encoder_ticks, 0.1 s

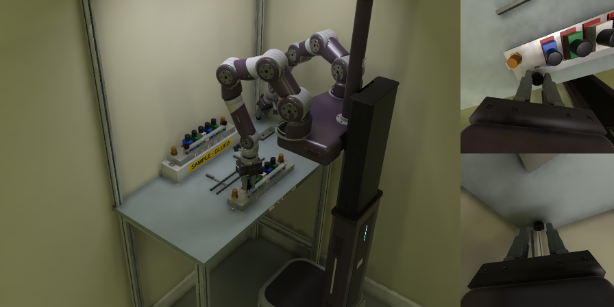R joints 16 67 44 42 2 -1 -1, 578 -337 44, 44 -13 -89, 29 96 1, 37. L joints 15 35 62 107 0 -24 135, 225 232 89, 1 0 -100, -50 -87 -1, 24. Torso joints 926. Base. Camera -790 1575 1382, 53 -64 -56, -77 -64 0
2229,2815,2546,2528,2066,2037,2042,37,2215,2447,2755,3260,2051,1772,3589,24,926,0,0,2048

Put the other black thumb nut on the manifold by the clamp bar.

2229,2816,2544,2531,2069,2036,2038,37,2216,2462,2758,3247,2050,1767,3588,0,926,0,0,2048
